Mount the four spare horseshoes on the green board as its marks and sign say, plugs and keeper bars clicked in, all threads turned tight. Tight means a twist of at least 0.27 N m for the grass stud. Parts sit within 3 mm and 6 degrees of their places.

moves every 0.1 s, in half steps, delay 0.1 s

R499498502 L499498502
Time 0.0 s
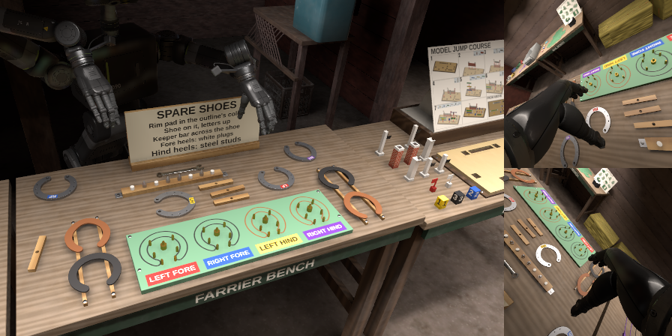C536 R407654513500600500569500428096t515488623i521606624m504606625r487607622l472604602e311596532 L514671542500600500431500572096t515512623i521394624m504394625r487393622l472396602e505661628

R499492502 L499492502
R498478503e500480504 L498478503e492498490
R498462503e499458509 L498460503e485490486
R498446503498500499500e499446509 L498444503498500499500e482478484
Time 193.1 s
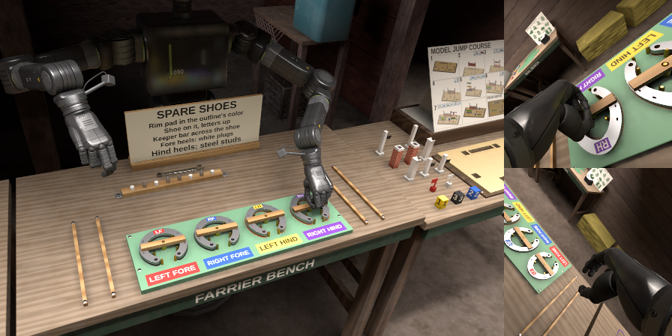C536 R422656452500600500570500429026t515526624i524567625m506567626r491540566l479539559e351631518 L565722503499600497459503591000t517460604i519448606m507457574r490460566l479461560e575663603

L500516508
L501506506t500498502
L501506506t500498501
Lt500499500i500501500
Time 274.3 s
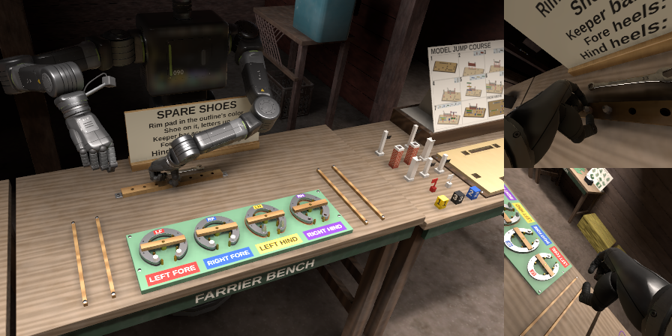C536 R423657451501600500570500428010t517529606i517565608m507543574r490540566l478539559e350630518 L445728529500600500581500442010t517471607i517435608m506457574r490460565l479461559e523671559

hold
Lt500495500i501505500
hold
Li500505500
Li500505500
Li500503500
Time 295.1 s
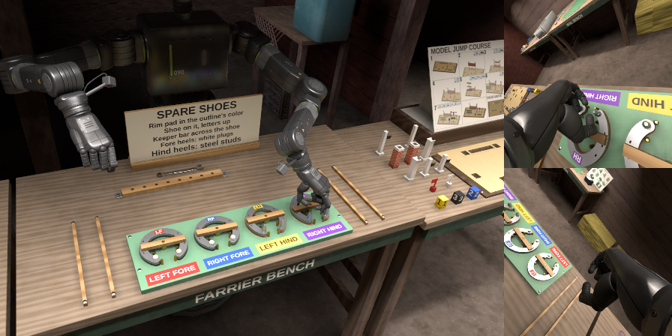C536 R423657451501600500570500428010t517529606i517565608m507543574r490540566l478539559e350630518 L562711490500600500410500543010t517471607i518435608m506457574r490459565l478460559e563660578

Lr500501501
hold
hold
B503500500
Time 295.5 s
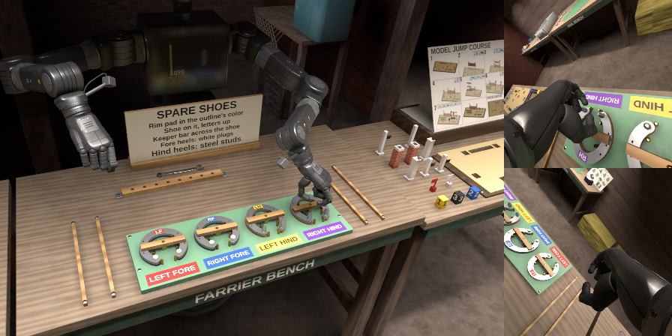C536 R423657451501600500570500428010t517529606i517565608m507543574r490540566l478539559e350630518 L563708490500600500410500543010t517471607i518435608m506457574r490460566l479460559e563658578

B512499500
B520498500
B521498500
hold
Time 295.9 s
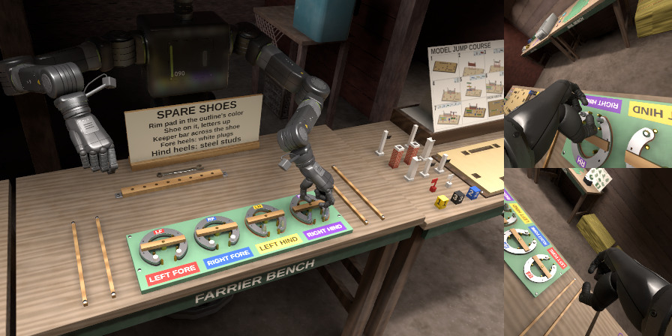C536 R425656447501600500570500428010t517529606i517565608m507543574r490540566l478539559e352630514 L564707486500600500410500543010t517471607i518435608m506457574r490460566l479460559e564658574

hold
hold
hold
hold
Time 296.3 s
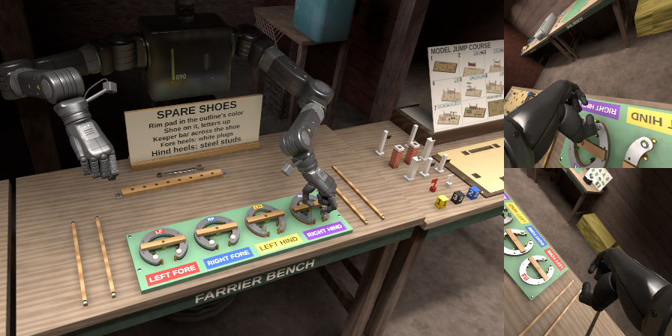C536 R425656445501600500570500428010t517529606i517565608m507543574r490540566l478539559e352630511 L565707484500600500410500543010t517471607i518435608m506457574r490460566l479460559e566658572

hold
hold
hold
hold
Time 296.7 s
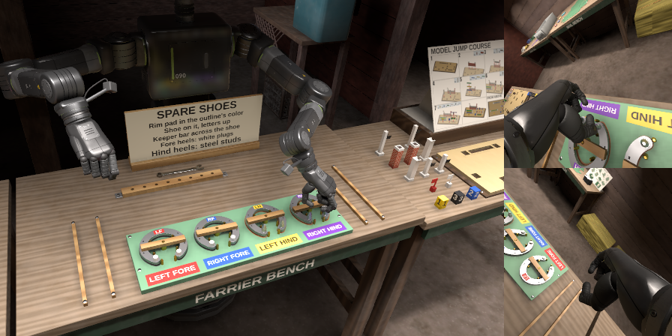C536 R426657444501600501570500428010t517529606i517565608m507543574r490540566l478539559e353630511 L565708483500600500410500543010t517471607i518435608m506457574r490460566l479460559e565658571

hold
hold
hold
Lt500502504i499496506m500500505
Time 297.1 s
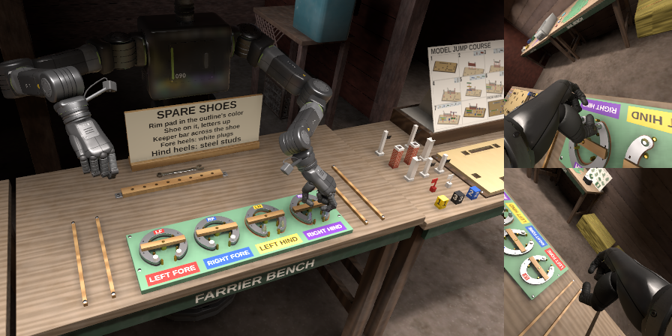C536 R425656445501600500570500428010t517529606i517565608m507543574r490540566l478539559e352630511 L565708484500600500410500543010t517471607i518435608m506457574r490460566l479460559e565658571

Lt500513514i498484515m499496522
Lt500528517i503470516m498473543
Lt499533511i506467508m499448543
Lt499527503m500448526
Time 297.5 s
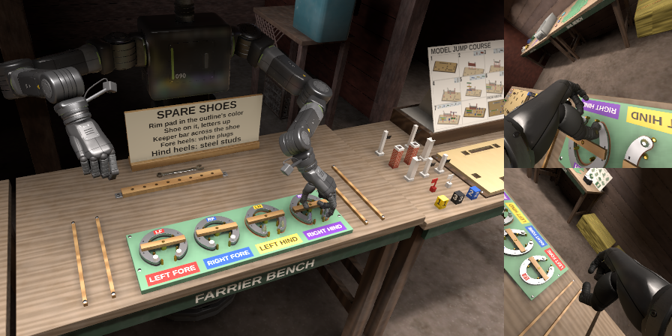C536 R426657444501600500570500428010t517529606i517565608m507543574r490540566l478539559e353630511 L565708484500600500410500543051t518492623i518409625m505443610r490460566l479460559e565658571

Lt498514499i504491499m502463507
Lt498506499m502483500
R501498502 Li501499500
Lt500497501i501502501m500503500
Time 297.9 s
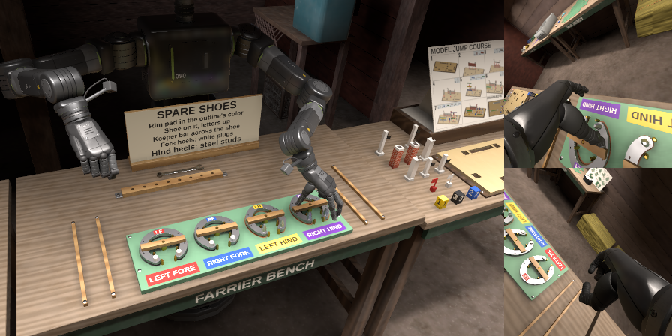C536 R426657444501600500570500428010t517529606i517565608m507543574r490540566l478539559e353630511 L565708484500600500410500543096t515512623i523395625m506395626r490460566l479460559e565658571

Lt500491501i500507501m500510500
L501496506501498502500t500486501i500512501m500512500
L500496508503498505500t500487500i500509500m500511500
L500496508503496507500t500489500i500505499m500512500
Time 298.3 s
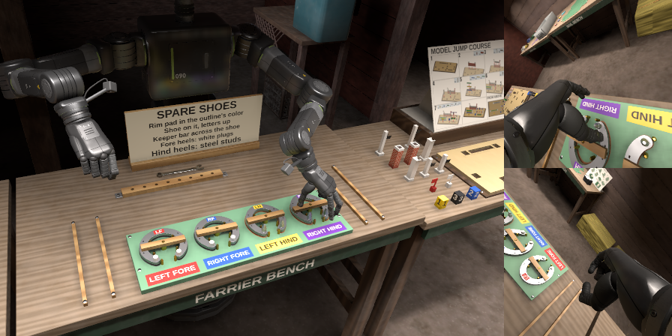C536 R426657444501600500570500428010t517529606i517565608m507543574r490540566l478539559e353630511 L565708484499600501409499542080t515500625i523406627m506405625r490460566l479460559e565658571

L500498510502496509500t500488500i500507499m500512500
L497500514504496511500t500486500i500509500m500512500
L499500514504496511500t500488500i500510500m500512500
L500498510504496509500t500490500i500511500m500512500
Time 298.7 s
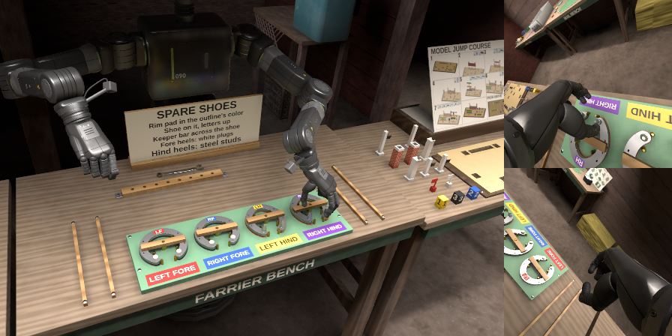C536 R426657444501600500570500428010t517529606i517565608m507543574r490540566l478539559e353630511 L564708486493600503409492540052t515485624i523415626m506420626r490460566l479460559e566658572

L501498506504496509500t500491500i500510500m500512500
L499498504506496512500t500491500i500512500
L501498502506494512500t500492500i500513500m500506500
L501498502504494511500t500497500i500507500m500504500
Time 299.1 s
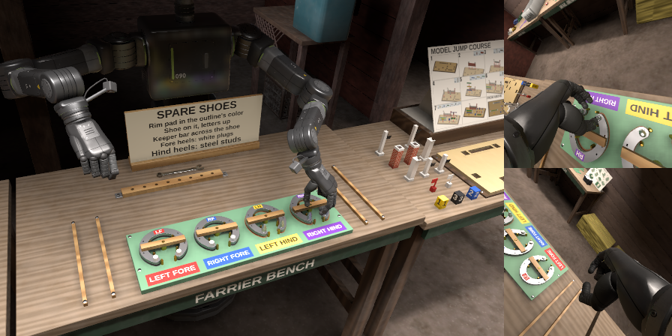C536 R426657444501600500570500428010t517529606i517565608m507543574r490540566l478539559e353630511 L564708487485599506408484537027t515474625i523429626m506434626r490460566l479460559e566658572

L503498507504494509500i500502499m500502499
L500500510504496509500t500495499i500503499m500504499r500500499
L500500510504496511500t500498500i500502500m500501500r499500500
L500502510504496511500t500496499i500503500m500502500
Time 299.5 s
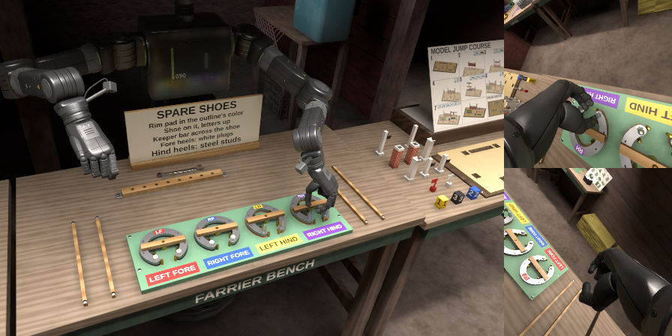C536 R426657444501600500570500428010t517529606i517565608m507543574r490540566l478539559e353630511 L563708488478597508408477533017t515469624i523436625m506438625r490460565l479460559e565658571

L502504511502494511500t500501500i500501500m500498500r500500501
L500508510502494511500
L502510509504494511500
L501510506504496509500
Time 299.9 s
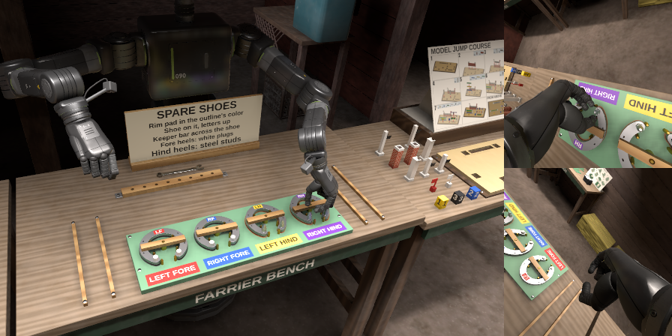C536 R426657444501600500570500428010t517529606i517565608m507543574r490540566l478539559e353630511 L563709489471595509409469529017t515469624i523437625m506437625r490460566l478460559e565659572

L501510506502496509500
L501510504503498507500
L501508504501498506500
L500506502
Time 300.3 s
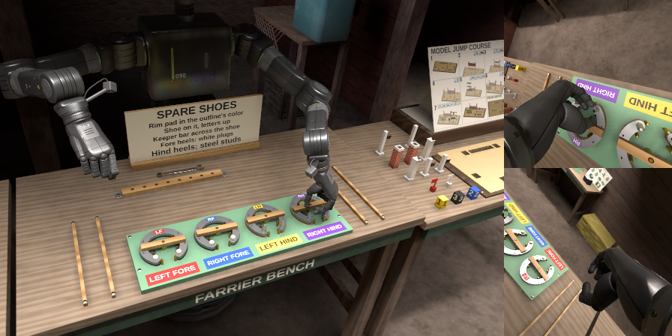C536 R426657444501600500570500428010t517529606i517565608m507543574r490540566l478539559e353630511 L563711490465593510411464526018t515469624i523437625m506436625r490460566l478460559e565660571

hold
L501500502500500500500
hold
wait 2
L500504502
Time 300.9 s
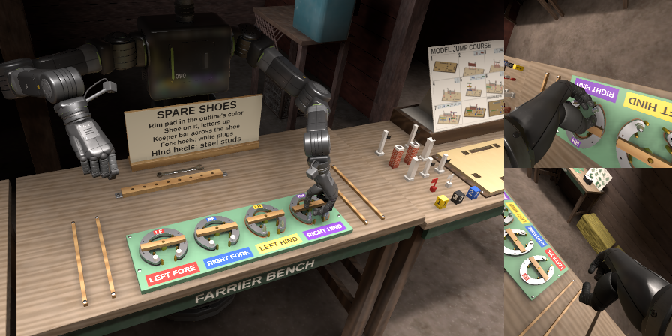C536 R426657444501600500570500428010t517529606i517565608m507543574r490540566l478539559e353630511 L563712490464593510411463526018t515469624i523437625m506436625r490460566l478460559e565660571

L499512504
L499520504
L501522504
L501518502
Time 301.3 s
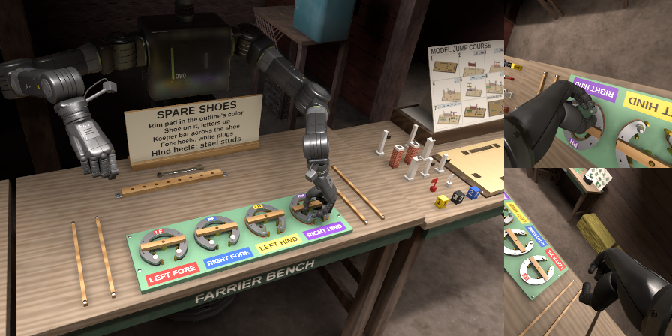C536 R426657444501600500570500428010t517529606i517565608m507543574r490540566l478539559e353630511 L563715490464593510411463526018t515469624i523437625m506436625r490460566l478460559e564661572

L501512502
hold
hold
hold
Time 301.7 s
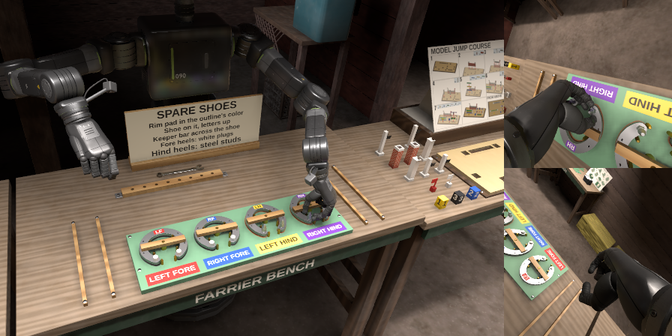C536 R426657444501600500570500428010t517529606i517565608m507543574r490540566l478539559e353630511 L563718490464593510411463526018t515469624i523437625m506436625r490460566l478460559e564662572

L501498502500498500500
L501498502502494500500
L501496504500486500500
L501494504500476500500
L501494506500448500500
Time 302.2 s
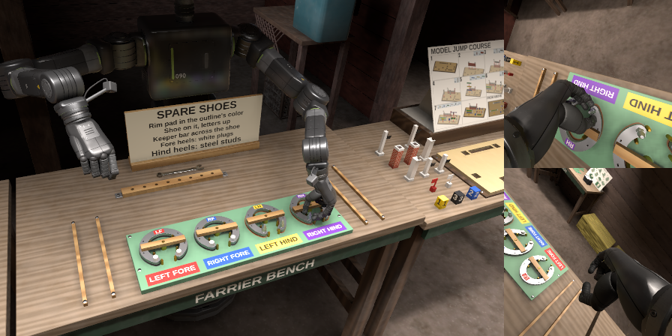C536 R426657444501600500570500428010t517529606i517565608m507543574r490540566l478539559e353630511 L563717490463593508409463520018t515469624i523437625m506436625r490460566l478460559e563662571

L500496508500418500500e484502482
L498498510500400500500e478504479
L498498510500396500500e475504476
L496498509500398500500
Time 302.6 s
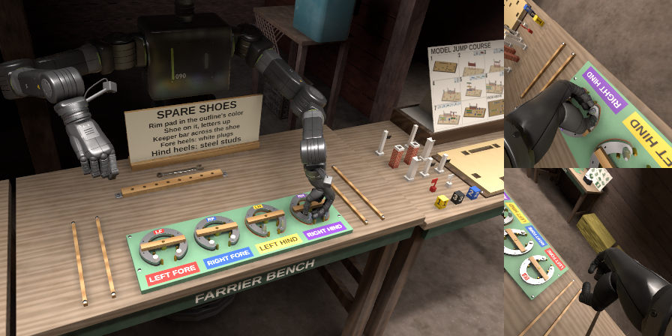C536 R426657444501600500570500428010t517529606i517565608m507543574r490540566l478539559e353631511 L563717490465593487413462468018t515469624i523437625m506436625r490460566l478460559e561663569

L496500507500398500500
L494502507500398500500
L494504507500404500500
L497502505500436500500
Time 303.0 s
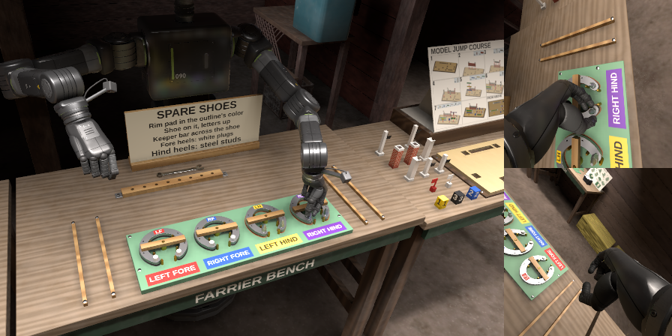C536 R426657444501600500570500428010t517529606i517565608m507543574r490540566l478539559e353631511 L562717490481593467454462420018t515469624i523437625m506436625r490460566l478460559e555665564

L499500504500472500500
hold
hold
L503496503500502500500t500498500i500502500m500502500
L503496503500504500500t500496500i500505500m500504500
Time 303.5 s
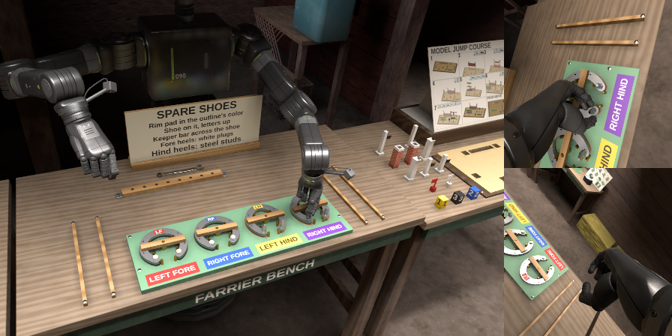C536 R426657444501600500570500428010t517529606i517565608m507543574r490540566l478539559e353631511 L562718491488593464471463412018t515469624i523437625m506437625r490460566l478460559e552666562

L503498503500504500500t500496500
L501498502500504500500t500496500i500505500m500504500
L501498502500506500500t500501500i500505500m500504500
L501498502500510500500i500503500m500504500
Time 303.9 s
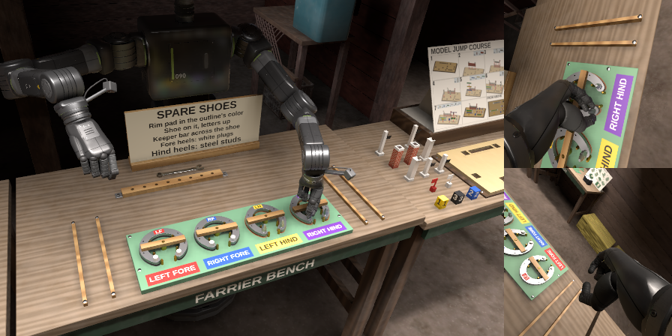C536 R426657444501600500570500428010t517529606i517565608m507543574r490540566l478539559e353631511 L562718491487593465469463412010t515466624i524442625m506441625r490460566l478460559e552665562

L501500502500518500500i500500499m500504500
L502498500500532500500t500497500i500503499m500500499
L504498499498564500500t501492498i499505499m500502499r500500498l500500499e522492513
L507498497498598501500t501489497i499507498m500503498r500500497l501500497
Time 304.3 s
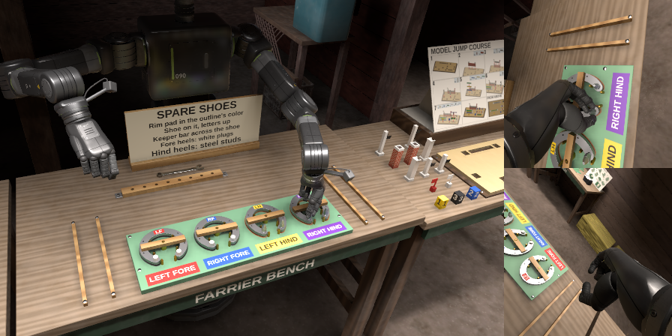C536 R426657444501600500570500428010t517529606i517565608m507543574r490540566l478539559e353631511 L562718491483593467458463417009t515468624i524443625m506444625r490460566l478460559e553665563

L507498497500618502500t500492498r500500497
L505498495500622500500t500491497m500504498r500500497l501499498
L503498495500624500500r500500497l500500498
L501498494500622500500i498506498r500500497l500500498e529486523
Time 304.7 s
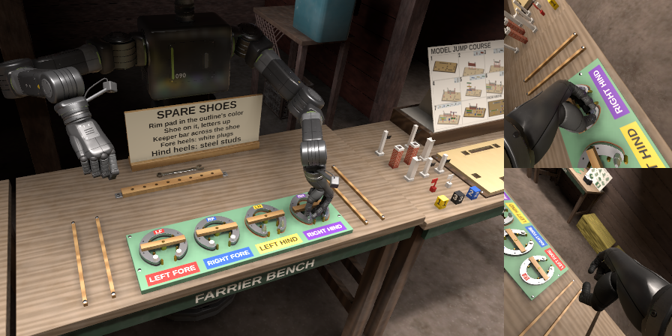C536 R426657444501600500570500428010t517529606i517565608m507543574r490540566l478539559e353630511 L563718490465593487413462467007t515466624i525444626m506444625r490460563l479460556e559664568

L499498494500624500500r500500497l500500498
L497498495500624502500
L495498495500624502500r500499497l500499498
L495498497498622501500t501490497i498508497l500499498
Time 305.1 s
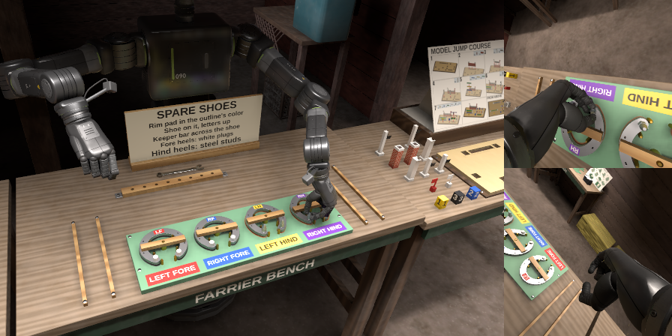C536 R426657444501600500570500428010t517529606i517565608m507543574r490540566l478539559e353631511 L563718490467593518418462543007t515466624i524444626m506444625r490460559l479460554e564661572

L494498499498622501500t501488496m499505498l500499498e508488502
L492498500500622500500t501487496i498509497r500499499
L494498501500622500500
L493498503500624500500r499499499
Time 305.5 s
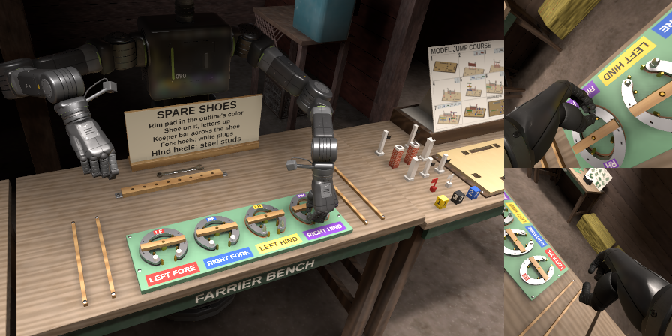C536 R426657444501600500570500428010t517529606i517565608m507543574r490540566l478539559e353630511 L562718489491592537478462590006t515465624i524444626m506444624r490459557l478459552e566659572

L495498505498624501500r499499499
L494498507500622500500
L496498509500624500500
L498500510500622500500
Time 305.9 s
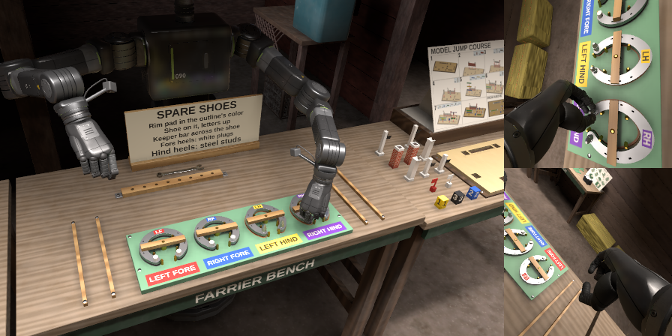C536 R426657444501600500570500428010t517529606i517565608m507543574r490540566l478539559e353631511 L562718489521593531553462576006t515465624i524444626m506445624r490458556l478459551e562658568

L499500512500624500500t501489497r500499499
L499498512500624500500t501487496e473480467
L501498513500622500500
L504498511500622500500
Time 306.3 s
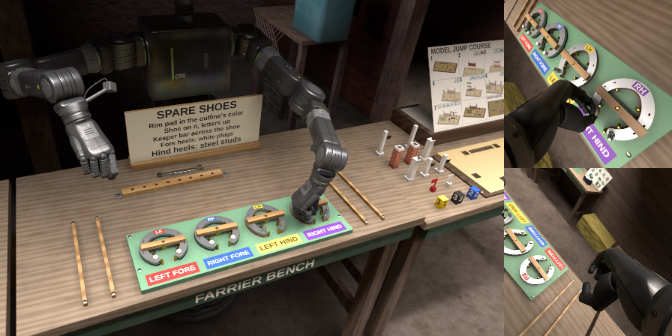C536 R426657444501600500570500428010t517529606i517565608m507543574r490540566l478539559e353630511 L561718490537593504592462510006t515466624i524445626m505445624r490457556l478458551e557656562

L504498511500624500500
L506498512500624500500t501491497i498507497m501502499
L506498510500622500500t501490497i498508497
L506498508500616500500t501488496m500503499e505486497
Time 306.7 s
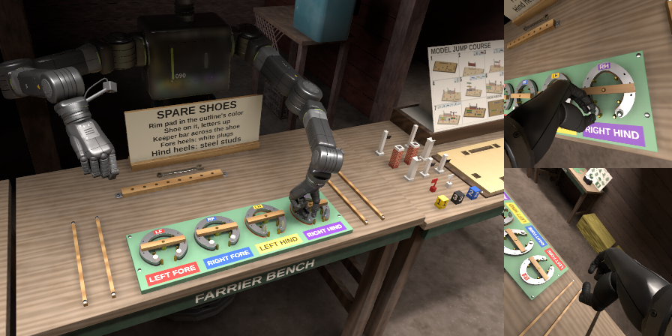C536 R426657444501600500570500428010t517529606i517565608m507543574r490540566l478539559e353630511 L562718490528593475569462438006t515466624i524444626m506445624r490457556l478458551e555654559

L505498505500576500500t501487496i498509497e505488497
L501498502500532500500t500489496i498508497
Lt500491497i499507497m500502499
hold
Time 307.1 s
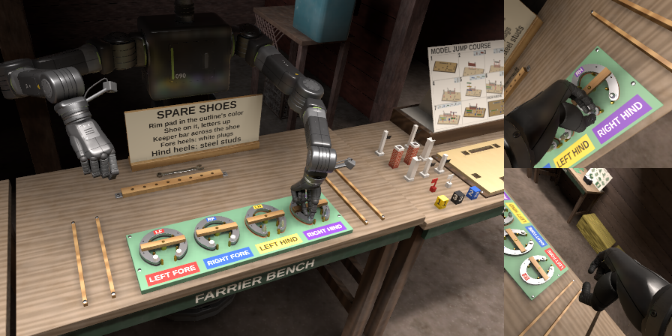C536 R426657444501600500570500428010t517529606i517565608m507543574r490540566l478539559e353630511 L562718491510593464526463411006t515466624i524444626m506445625r490457556l478458551e556652559

hold
hold
L501498502500498500500t500493498i498505498m500501499
L500498502500494500500t500498500i499502500m500501500
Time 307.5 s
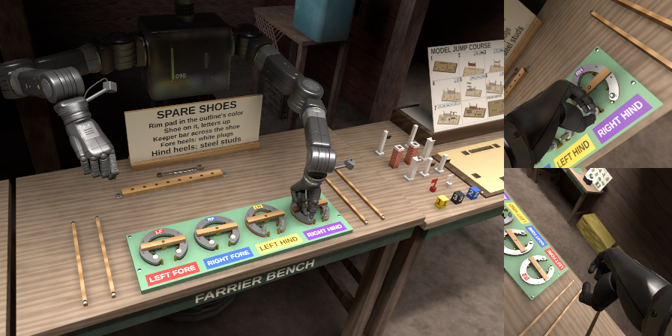C536 R426657444501600500570500428010t517529606i517565608m507543574r490540566l478539559e353630511 L562718490510593464526463411006t515466624i525445625m506444625r490457556l478458551e556652559

L500494502500488500500t500501500i500499500m500499500
L500492502500474500500t500501500i500499500m500499500
L498494500500438500500t500502500i500498500m500498500
L496496499500402498500t500503500i500498500m500497500
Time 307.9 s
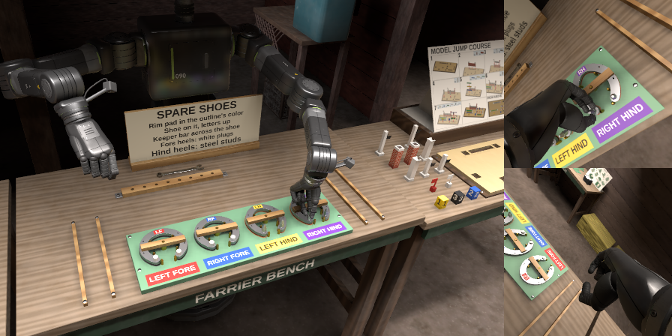C536 R426657444501600500570500428010t517529606i517565608m507543574r490540566l478539559e353630511 L562717490513593466534463414009t515467624i524443626m506444624r490457556l478458551e555652559

L495498497500382498500t500503500i500497500m500496500
L497498497498378500500t500501500i500496500m500496500r500501501l500501501
L497498495498376500500i500496500r500501502l500501504
L501498496498376500500m500498501r500500505l500501503e524508522
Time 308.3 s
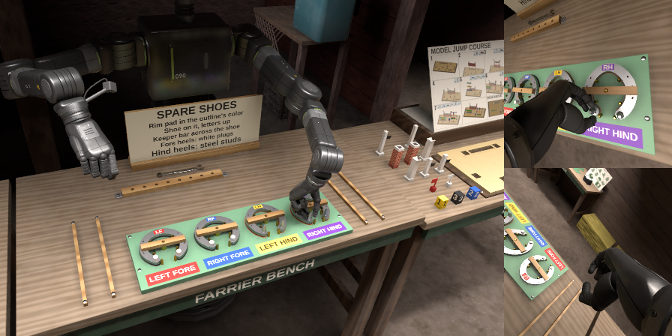C536 R425657444501600500570500428010t517529606i517565608m507543574r490540566l478539559e353630511 L561717490534593484583463459015t515470624i524439626m506439625r490458556l478459551e554654559

L503498495500376500500r500501504l501501506
L503498495500378500500r500501506
L505498497500376500500i499500500r500501505l501501504
L507498497498376500500r500501504
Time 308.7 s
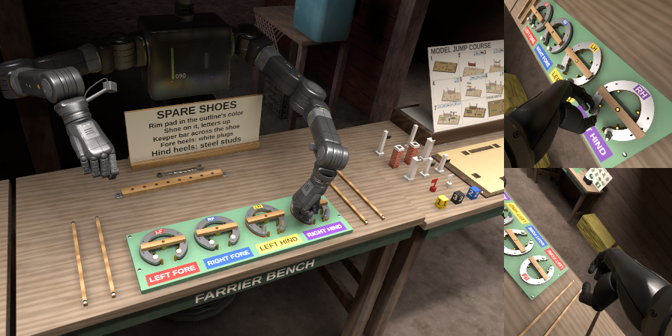C536 R426657444501600500570500428010t517529606i517565608m507543574r490540566l478539559e353630511 L562717489535593515585462536017t515469624i524437626m506437626r490459562l478460558e559656563

L509498498498376500500r500500502e527508533
L508498500500374500500r500500501e522504528
L508498502500376500500e517504523
L507498504500376500500e511506515
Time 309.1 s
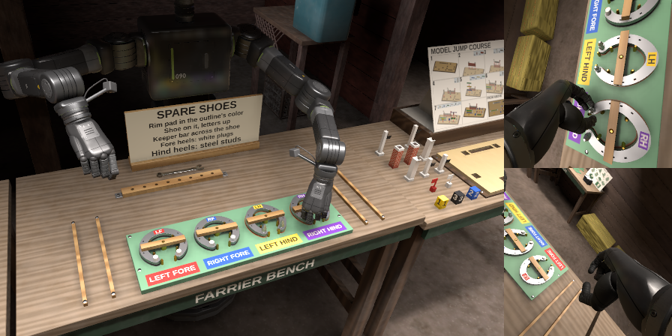C536 R426657444501600500570500428010t517529606i517565608m507543574r490540566l478539559e353631511 L562717489512592536528462588017t515469624i523437626m506437626r490460566l479461559e564658570

L507498504498376500500e507506512
L509498506498374500500
L506500508500376500500
L504498509500376500500
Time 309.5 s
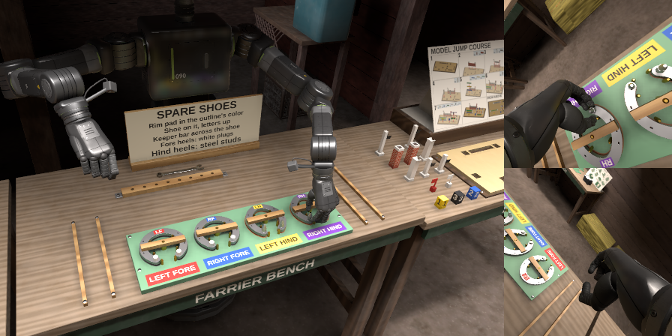C536 R426657444501600500570500428010t517529606i517565608m507543574r490540566l478539559e353631511 L563717490481593532452462579017t515469624i523437626m506437626r490460566l479461559e566659573

L502498509500376500500
L502498511500376500500e480506481
L502498511500374500500
L500496510500374500500
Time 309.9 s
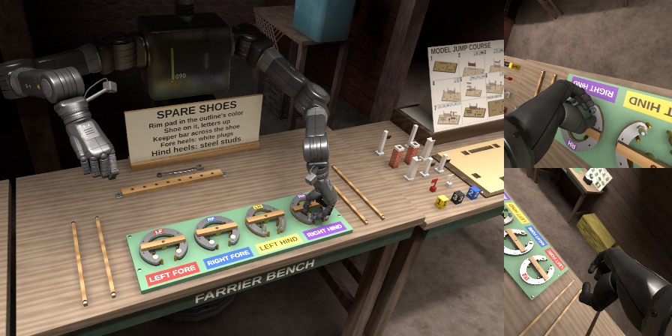C536 R426657444501600500570500428010t517529606i517565608m507543574r490540566l478539559e353631511 L563717490463593507409462516017t515469624i523437626m506437626r490460566l479461559e563662571

L498500510500376500500
L496500509500376500500
L494502509500378500500e466504470
L494504507500384500500
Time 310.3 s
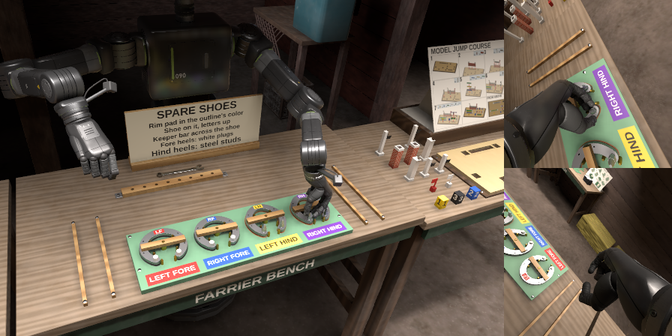C536 R426657444501600500570500428010t517529606i517565608m507543574r490540566l478539559e353630511 L563717490471593476429462441017t515469624i523437626m506437626r490460566l479461559e557664566

L497502505500422500500
hold
L501498504500494500500
hold
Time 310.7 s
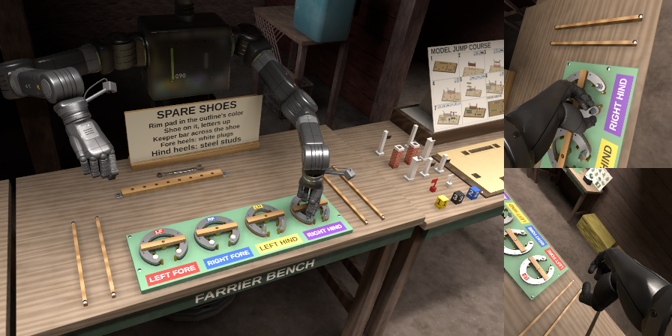C536 R426657444501600500570500428010t517529606i517565608m507543574r490540566l478539559e353630511 L562718491488593464471462412017t515469624i523437626m506437626r490460566l479461559e553665562

hold
L500500500500502500500t500495500i500506500m500505500
hold
L502498500500502500500t500495500i500507500m500506500
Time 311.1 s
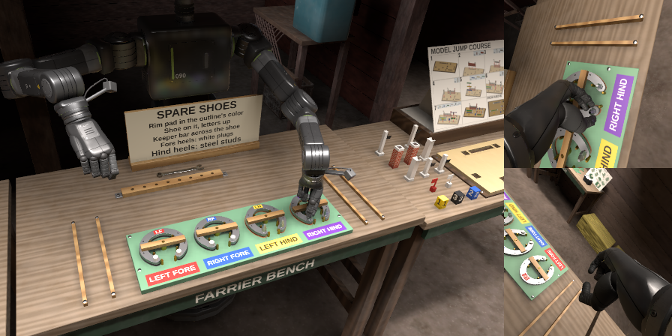C536 R426657444501600500570500428010t517529606i517565608m507543574r490540566l478539559e353630511 L562718490488593465470463412012t515467624i524440626m506440626r490460566l479461559e553665562

L502498500500504500500t501500500i500502499m500506500
L501498502500506500500t500501500m500506500
L501498502500510500500t501495499i499505499m500501499
L501498502500518500500t501490497i499508498m500503497r500500498l500500498
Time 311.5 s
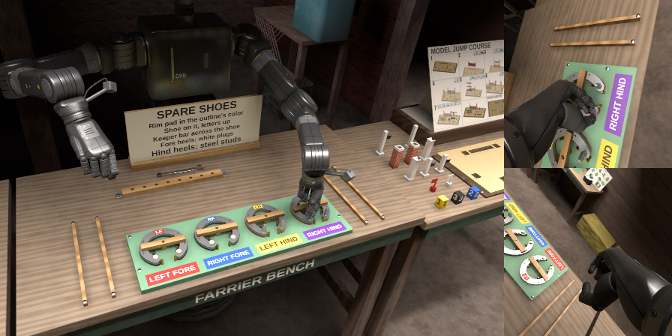C536 R426657444501600500570500428010t517529606i517565608m507543574r490540566l478539559e353630511 L562718490487593465468463413008t515467625i524442626m506445626r490460566l479461559e552664562

L504498501498530500500t501488497i499508498m500503497r500500497l501500497
L506498499498564500500i499508498m500504498r500500497
L507498497500598500500r500500497l501499497
L507498497500618500500t501490497i498508497r500500497e533490524
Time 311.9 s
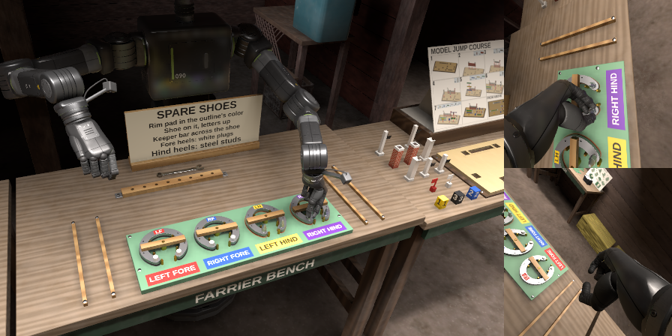C536 R426657444501600500570500428010t517529606i517565608m507543574r490540566l478539559e353630511 L562718490477593471442463428005t515464625i525443626m506446625r490460563l479461557e554665564

L505498495500624502500t501489497r500500497l500500498
L503498495500624502500i497508497r500500497l500500498
L501498494500622500500t501488496l500500498
L499498494500622500500i498509497m500502499r500499498l500499498e526486520
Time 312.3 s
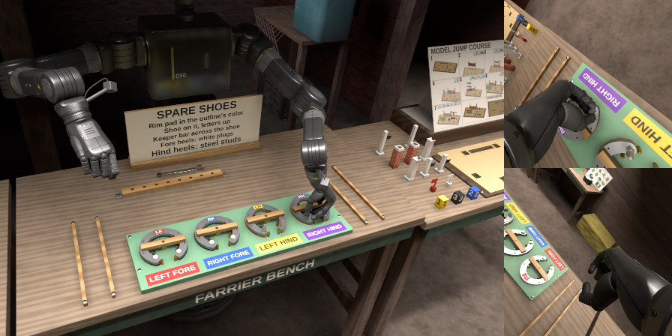C536 R426657444501600500570500428010t517529606i517565608m507543574r490540566l478539559e353630511 L563718490462593499407462495005t515464625i524443626m506446624r490460559l479460554e561663569

L497498495500622502500t501487495i498510496r500499498
L495498495500624502500i498511496m500503498l500499499
L493498496498624501500t501486495m500504498r499499499l500499499
L493498496498622501500i497511496
